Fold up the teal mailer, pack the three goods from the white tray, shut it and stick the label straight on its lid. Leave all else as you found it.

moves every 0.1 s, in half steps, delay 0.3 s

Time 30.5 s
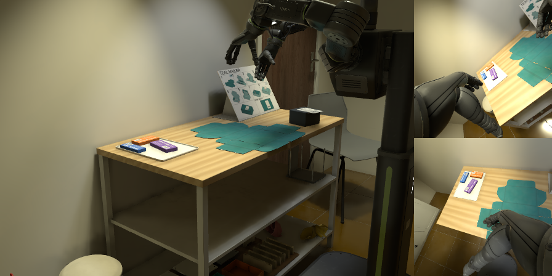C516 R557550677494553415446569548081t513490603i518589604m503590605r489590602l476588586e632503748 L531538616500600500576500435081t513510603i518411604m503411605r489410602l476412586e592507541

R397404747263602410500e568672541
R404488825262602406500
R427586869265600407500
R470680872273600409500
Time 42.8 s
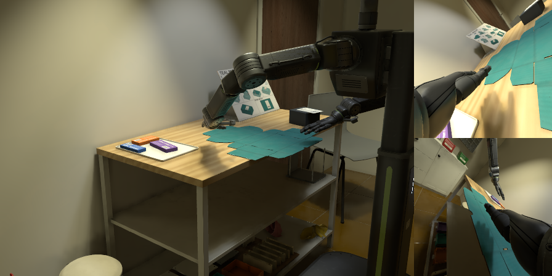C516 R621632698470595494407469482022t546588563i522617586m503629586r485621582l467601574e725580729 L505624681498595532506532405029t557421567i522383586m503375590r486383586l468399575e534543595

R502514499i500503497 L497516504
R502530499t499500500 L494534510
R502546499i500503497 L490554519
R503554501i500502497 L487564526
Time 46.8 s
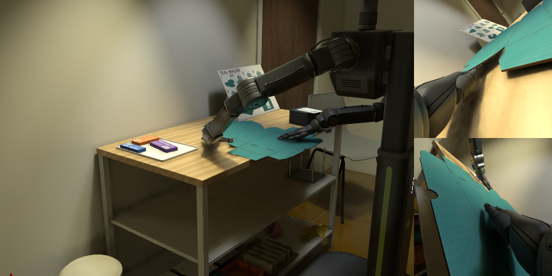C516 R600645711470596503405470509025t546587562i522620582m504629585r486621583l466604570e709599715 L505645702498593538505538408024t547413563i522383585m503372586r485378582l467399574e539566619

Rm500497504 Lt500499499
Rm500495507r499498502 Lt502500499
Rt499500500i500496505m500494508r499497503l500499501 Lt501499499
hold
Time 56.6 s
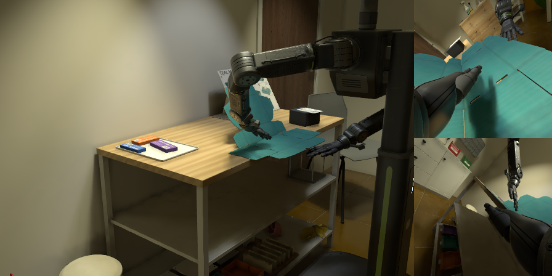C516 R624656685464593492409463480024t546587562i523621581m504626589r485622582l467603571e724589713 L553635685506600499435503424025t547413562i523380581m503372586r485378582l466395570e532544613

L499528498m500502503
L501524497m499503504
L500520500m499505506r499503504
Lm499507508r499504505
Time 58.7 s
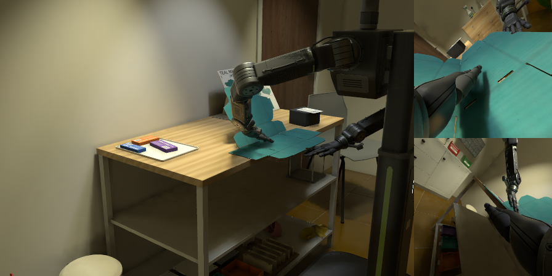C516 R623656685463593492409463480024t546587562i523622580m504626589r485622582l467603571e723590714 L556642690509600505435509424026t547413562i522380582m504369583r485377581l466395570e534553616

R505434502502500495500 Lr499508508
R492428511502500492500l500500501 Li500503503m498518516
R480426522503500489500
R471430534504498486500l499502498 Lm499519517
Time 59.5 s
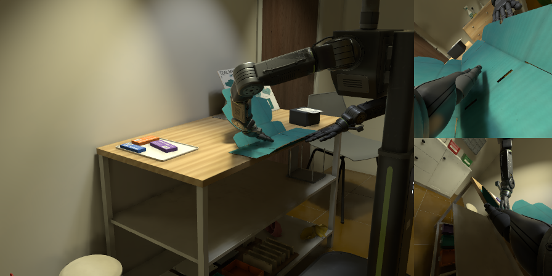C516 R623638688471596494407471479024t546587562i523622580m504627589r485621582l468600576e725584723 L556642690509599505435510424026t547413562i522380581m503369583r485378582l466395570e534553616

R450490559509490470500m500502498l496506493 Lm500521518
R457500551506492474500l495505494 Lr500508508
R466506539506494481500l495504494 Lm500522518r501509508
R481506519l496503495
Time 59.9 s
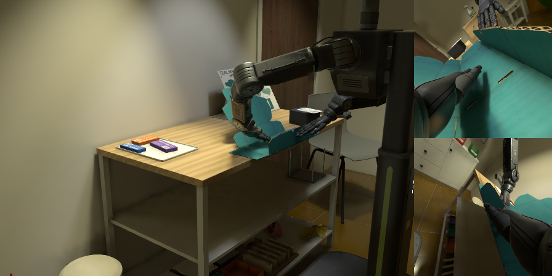C516 R617632698488599497404488474026t546587562i523622580m504630585r485621582l469601574e713584736 L556642690508599505436510424025t547413562i522380582m503370584r484379582l466395570e534553616

R496502502500502500500 Li501503503m500522519
R515498478497506511500m500499500l501498503 Li501503503r501509508
R533498457494508522500r496501499l502497505 Li501502503m500522519
R545506441492510532500m500499501r495501499l502498503 Lm500523519r500508508
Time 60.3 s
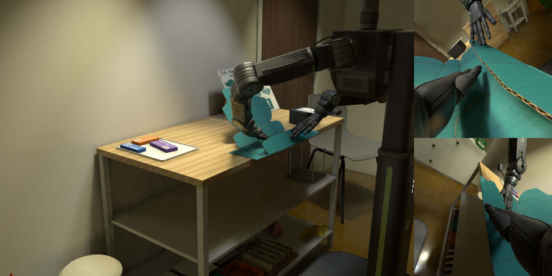C516 R612632703498600500405498470026t546587562i523622580m504630584r489621582l464607567e703585742 L556642690509599505435510424025t547413562i522381582m503370584r485379582l466395570e534553616

R551520434490512535500r499500500l501498503 Li501502502
R548528438490510533500l501498502
R539530449491506525500 Li500503502r500509509
R526522468495504516500l500500499 Li500502502r500508509
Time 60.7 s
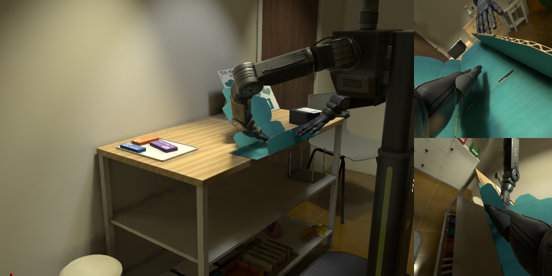C516 R617632696484599497405484475026t546587562i523622580m504629585r484622581l466605570e711584737 L556642690509599505436510424025t547413562i523380582m504370584r485379582l466395570e534553616

R512514484l499500500 Lm500524519r500508508
Li500501502r500507507
Lr500507507
Li500501501m500524519
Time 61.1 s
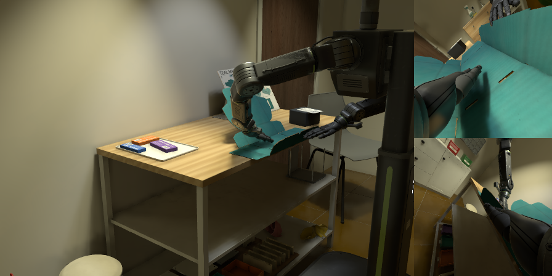C516 R623637688470595493407469480026t546587562i523622580m504629586r485622582l467603571e723583726 L556642690509599505436510424025t547413562i523381582m503370584r485379583l466395570e534553616

Lm500525519
R500500500
Li500501501
R500494500 L499516494r501506506
R498482501e497482506 L499504494e498470530
R498466501e497466506 L499488494i500500501m500525520e498454530
R497452499e498452505 L499470494i500499499m500525519e498440526
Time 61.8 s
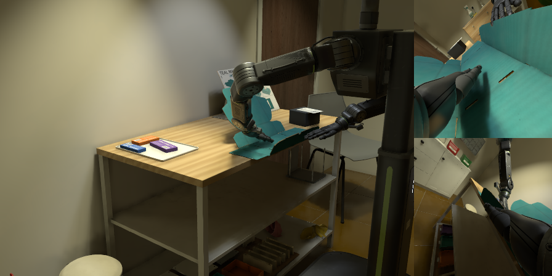C516 R624637688469595493407469480026t546587562i523622580m504629586r485622582l466603572e725583724 L556642690509599505436510424025t547413562i523380582m504370584r485379582l466395570e534553616

R501440497e500446504 L499452494m500523517e497432520
R501438497e502444504 L499444494i500498498m500517512r500497497e497430515
R501438497e501444502 L498442496i500498497m501508505r499495494e497432511
R502444499e500446500 L499444498m500489492r499495494e499438507
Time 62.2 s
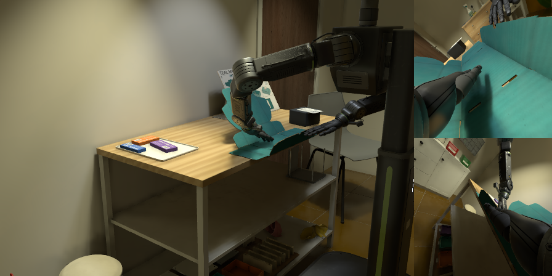C516 R623632688470595493407469480026t546587562i523622580m504629586r485622582l466603572e724579725 L556639690508600503435507424022t547413562i523380582m503378592r486384588l466395570e534548617

R502448499e500448500 L500448500m500479484e501446506
R502450499e500448500 L502450499m500482486e500448504
R502450499e500448500 L502448499m500488489r500499500e501448502
R501448497e500448500 L501448497t499499500e501448502
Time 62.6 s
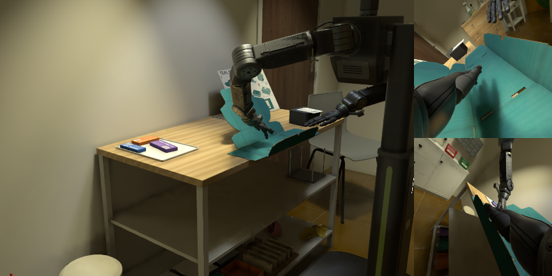C516 R623622688470595493407469480026t546587562i523622580m504629586r485622582l466603572e724569725 L555629690506600500435504424014t547413562i522381583m504392602r485380583l466395570e533537619

R502446499e500446500 L501446497e500448500
R502446499e498446501 L502446499t500500501e500448500
R502448499e498446501 L502446499e501448502
R502448499e498446501 L502446499r500500499e501448502
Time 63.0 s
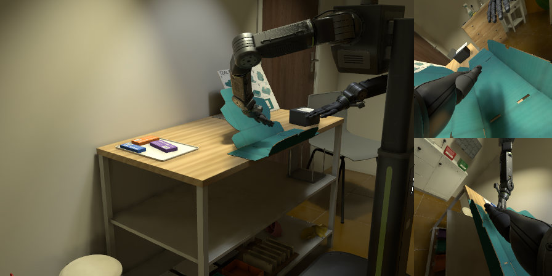C516 R623613688470595493407469480026t546587562i523622580m504629586r485622582l466603572e724560725 L555620690506600500435504424024t547413562i522381584m504372587r485378582l466395570e533528619

R501448497e500446500 L502448499t501500500e501448502
R501454497e498448496 L502454499r500500499e504454503
R501468497e498460496 L502468499e504466503
R502484499 L502482499e503482501
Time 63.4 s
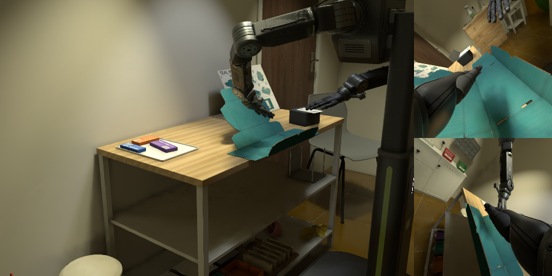C516 R623604688470595493407469480026t546587562i523622580m504629586r485622582l466603572e724551725 L555611690506600499435504424024t547413563i522381584m504371586r485378582l466395570e533519619

R502494499 Lt499500500
Lr500500501
hold
hold
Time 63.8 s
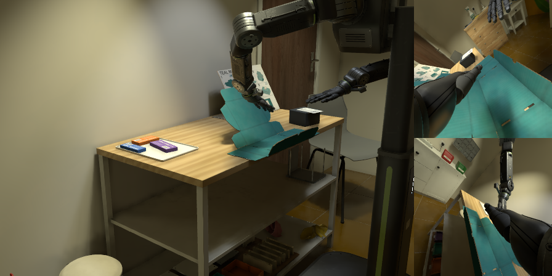C516 R623598688470595493407469480026t546587562i523622580m504629586r485622582l466603572e724544725 L555605690506600499435504424024t548413563i522381584m504371586r485378581l466395570e534512620

Rt503498501i500499502 L501498497
Rt516484510i498492509m500495505r501498502
Rt518460525i497484515m499485512r502491509l502498503
Rt500436537i496477518m499472516r503485513l504496506
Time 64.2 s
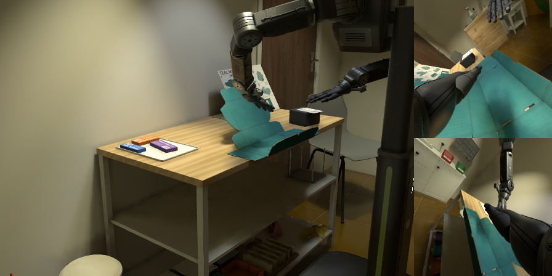C516 R623597688470595493407469480026t546587562i523622580m504629586r485622582l466603572e724543725 L555605690506600499435504424024t547413563i522381584m504371586r485378582l466395570e534512620

Rt464424533i497477515m500470514r503480514l507490510
Rt451439518i498483510m500479508r503478512l508489510
Rt464465505i499490505m500487503r502484507l505492506
Rt483483498r501490504
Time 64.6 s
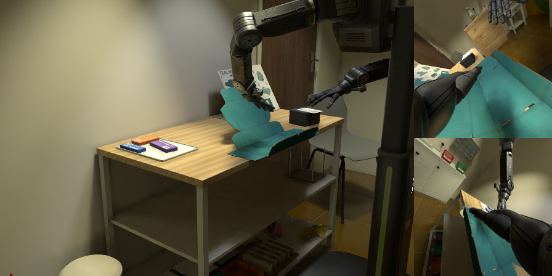C516 R623597688470595493407469480045t564552586i520607595m503614598r487614590l468601574e724543725 L555605690506600499435504424024t547413563i522381583m504371586r485378582l466395570e534512619

Rt494492498r500496501l501497503
Rt495496499 Lt503501500i500499498
Rl502497502 Lt520517508i499501501m500502502
Rl501499501 Lt525545521i497503502m500507504r502502501l501500500
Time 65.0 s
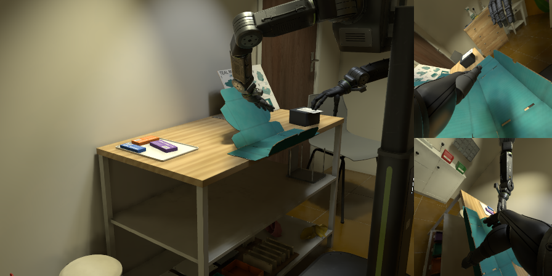C516 R623597688470595493407469480081t518493605i518589604m503590605r489592602l475590584e724543725 L555605690506600499435504424024t547413563i522381583m504371586r485378582l466395570e534512619

Lt507573532i496505503m500511504r503507504l504499500
Lt470588526i497506503m500514502r504508504l506499499
Lt446575509r503505502l506499499
Lm500506500r502503501l504499499
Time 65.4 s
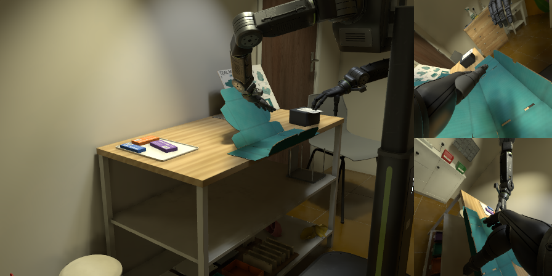C516 R623597688470595493407469480081t513490603i518589604m503590605r489590602l476588586e724543725 L555605690506600499435504424037t564428571i521383586m504374588r485379583l466396570e534512619

Lt473524490r501502501
Lr500502501
hold
Lt498502497
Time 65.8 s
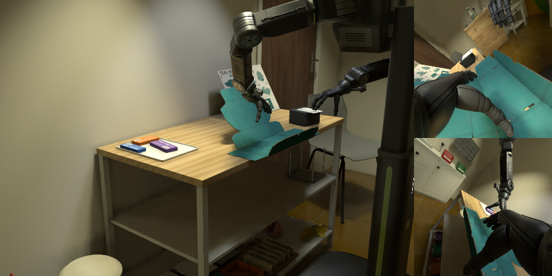C516 R623597688470595493407469480081t513490603i518589604m503590605r489590602l476588586e724543725 L555605690506600499435504424081t524521596i518390590m504388590r489387587l473395570e534512619

Le499494510
Le497482520
Le497472531
L502498499e498468533
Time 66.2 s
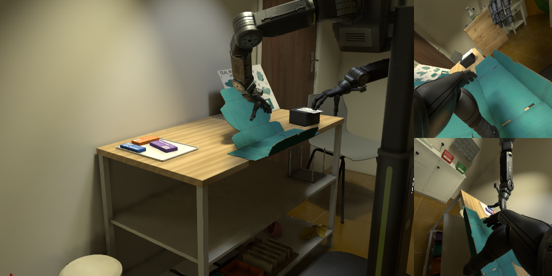C516 R623597688470595493407469480081t513490603i518589604m503590605r489590602l476588586e724543725 L555605690506600499435504424081t513531589i518389589m504389591r490389588l474395569e534512619

Le499468537
Le501472536
hold
hold
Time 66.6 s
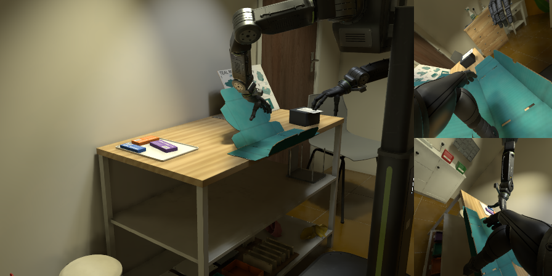C516 R623597688470595493407469480081t513490603i518589604m503590605r489590602l476588586e724544725 L555605690506600500435504424081t513531589i518389589m504389591r490389588l474395569e533508623

hold
hold
R491504500501506497500 L493500488t500499502i500502502m500502502r500502502l500501502
R480510504501514493500 L484500475t500493506i500508506m500507506r500508506l502505506
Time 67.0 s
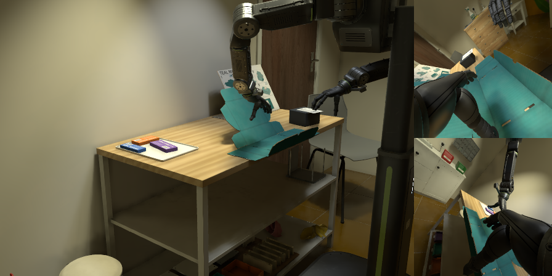C516 R623597688470595493407469480081t513490603i518589604m503590605r489590602l476588586e724543725 L555605690506600500435504424081t513531589i518389589m504389591r490389588l474395569e533504627

R462520509501526488500 L466502450t500489509i500512509m500512509r500512509l502509510e493506449
R449528512499536485500 L453502430t500489508i500512509m500512509r500513509l502510510e493512424
R441532514499540482500 L442504413500498500500i500511508m500512508r500512508l501510509e497520402
R440530515498542480500 L438504406502496499500t500496502i500512507m500512506r500512506l501511508e502520399
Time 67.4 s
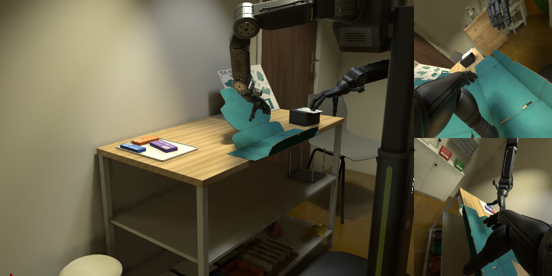C516 R621599689472596495406471484081t513490603i518589604m503590605r489590602l476588586e723545723 L554605687506600500435504424081t513528592i518394593m504393594r490394592l475397573e533504626

R440530515500542479500 L451506415504488500500t500496502i500514505m500513504r500512503l500509506e507518403
R441532516500544479500 L469506430507482501500t500495503m500511502r500511501
R442536515501544481500 L497506452512472501500t500493504i500503501m500504500r500506500
R446540513499544482500 L514504467516466500500t500493503i500503500m500503500r500503500
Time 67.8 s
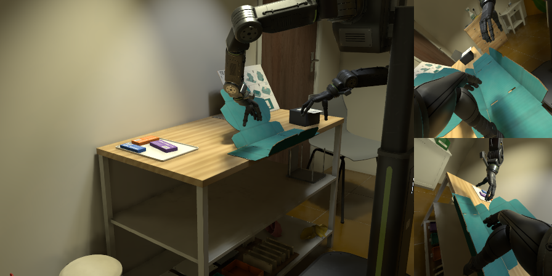C516 R612604691481598499402482507081t513490603i518589604m503590605r489590602l476588586e716556712 L544606673506600500436504423081t513518599i518408603m504409604r490409601l477411585e532507611

R456554508499542489500 L529506478518460499500t500492503
R467570502499542494500e443520437 L532506480518458499500t500495502
R478584498501534497500e452514471 L535506481520458498500t500495501
R482588501502526499500e456510503 L536504483521458500500t500496501i500501500l500496498
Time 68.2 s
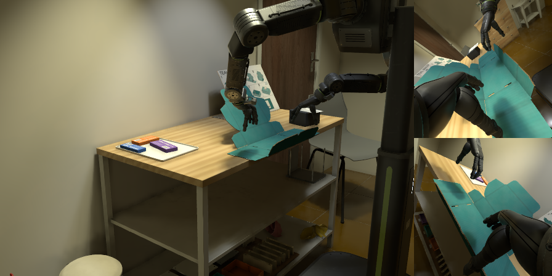C516 R602611694493600502406493532081t513490603i518589604m503590605r489590602l476588586e704565698 L543607665506599509450510414081t513510603i518417605m504417605r490418602l476414587e534509597

R488580504501516502500e463508511 L536504483521458500500t500490502i500504501m500502500
R492568507e472506506 L534504484519458501500t500499500i500500501m499500500l500501500
R497552504500504500500e481504499 L532504483518458499500t500495501i500502501m500502500l501506503
R499538503500502500500 L532504483518460499500t500491501i500505500m500503500
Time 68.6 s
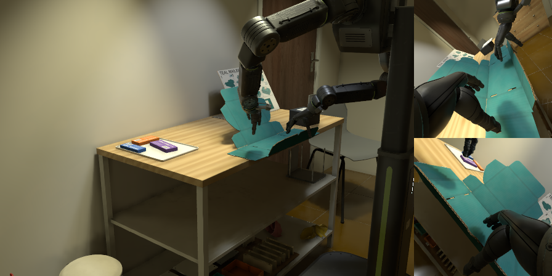C516 R597625694496600503414495550081t513490603i518589604m503590605r489590602l476588586e694568691 L548608663503598521473521406073t513504605i518419605m504418605r490418602l476412586e540516583

R500528500 L532506483519460501500t500485501i500508500m500504500l500503502
R503522501 L533506482519458501500
L532506480521456500500t500510498i500493499m500497500
L530508479521456500500
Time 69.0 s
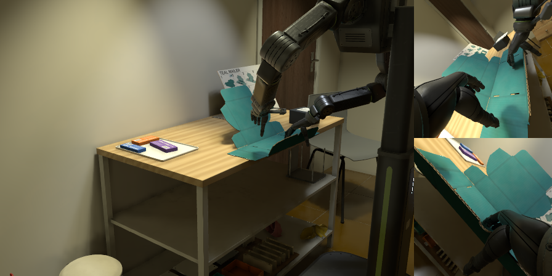C516 R596634695495600503415495553081t513489603i518589604m503590605r489590602l476588586e690569692 L553608661497595531496531405061t513496606i518424606m504420605r490418602l477417588e554526569

L529512482519456501500
Rm501498502 L530516484517458502500
L529530491514462501500
Rm501498503 L530548500512470501500
